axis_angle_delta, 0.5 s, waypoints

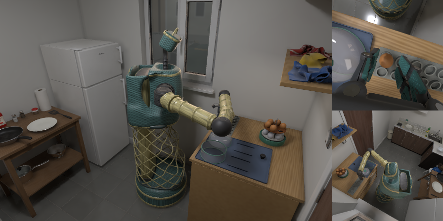R 530 -72 104, 0 0 -100, 35 94 0, 48. Base. Camera 320 -1563 956, -15 87 -47, 99 17 0

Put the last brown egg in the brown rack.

position: -0.2 0.3 -5.6; rotation: -0.16 0.86 0.48 0.1
base: 0.0 0.0 0.0
